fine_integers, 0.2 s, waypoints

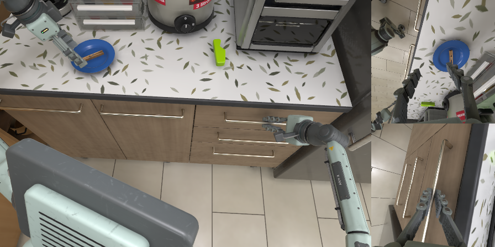R 707 20 101, 13 63 -77, 58 58 57, 10. L 341 519 299, 27 -6 -96, 20 98 0, 70. Camera 231 -56 847, 32 32 -89, 74 -67 2
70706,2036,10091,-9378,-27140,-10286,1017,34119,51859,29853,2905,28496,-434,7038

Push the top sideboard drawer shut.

71140,2352,10191,-9417,-27207,-10608,4,34214,51948,29733,2902,28512,-452,7037
